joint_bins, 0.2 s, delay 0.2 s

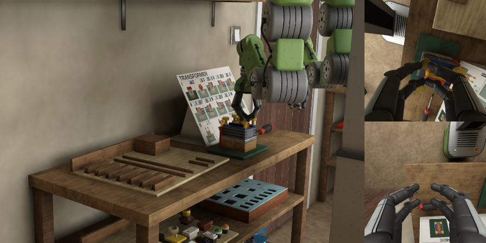R joints 51 -24 88 49 60 -148 -80, 332 -504 135, 0 0 -100, 0 100 0, 22, tips 18 -19 147, 18 19 147, -18 19 147, -18 -19 146. L joints -49 -6 76 43 60 -148 -57, 372 -143 139, 0 1 -100, 97 23 0, 9, tips 19 11 145, 18 -13 146, -18 -6 143, -18 6 143. Torso joints 762. Base. Camera -513 1476 536, 57 -79 -22, -81 -59 2

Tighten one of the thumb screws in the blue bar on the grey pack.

128 130 123 133 131 124 131 46 128 128 128 128 128 128 128 128 128 128 128 128 127 118 136 129 125 133 38 0 128 128 128 128 128 128 128 128 128 128 128 128 129 128 128 128
